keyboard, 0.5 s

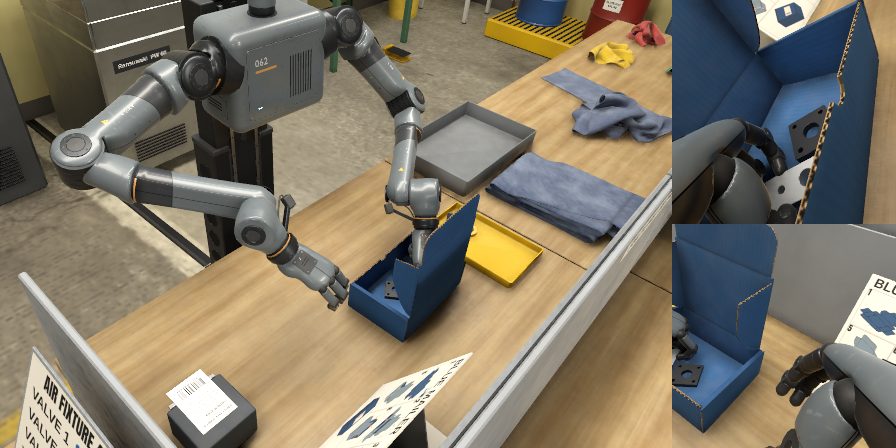R 22 825 765, 18 94 30, 86 1 -51, 53, tips 17 12 123, 27 81 125, 6 81 125, -16 81 121. L 254 982 940, 0 100 -1, -9 1 100, 15, tips 18 -25 108, 26 -67 109, 6 -45 63, -14 -43 56. Base. Camera 1804, 4 65 76, 100 -5 0

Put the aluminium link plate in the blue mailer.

R> x1 L> r10 z4 thumb -2 14 4 index 1 -14 6
